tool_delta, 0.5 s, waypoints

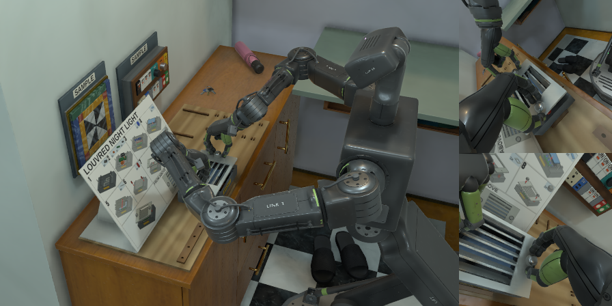R -20 1085 1432, -3 100 2, -89 -4 46, 26, tips 15 26 124, 24 67 124, 6 67 125, -10 42 59, -22 41 53. L -79 1082 1279, 2 100 2, -60 3 -80, 26, tips 15 -27 124, 23 -68 125, 6 -67 125, -10 -42 56, -22 -42 51. Base. Camera 1181, 1 61 80, 100 -2 0

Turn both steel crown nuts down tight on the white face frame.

R500500499500505400503t500500500i500502501m500501500r500498505l501498504 L501500500501496400503t500501500i500500500m500500500r500501507l500502507 B500500500
